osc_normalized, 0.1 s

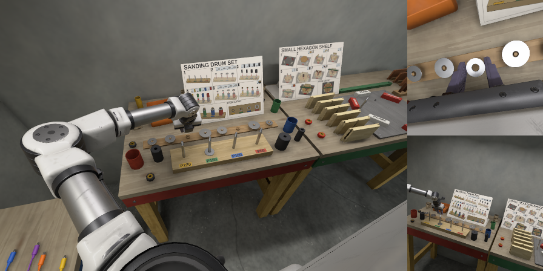R 812 -197 73, 44 -8 -90, -17 -98 0, 33. Base. Head -24 46. Camera 244 -32 629, 64 -28 -72, -40 -92 0

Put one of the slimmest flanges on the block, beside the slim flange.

[-0.093, 0.043, 0.101, 0.000, 0.000, 0.000, 1.00, 0.000, 0.000, 0.000, 0.000, 0.000]
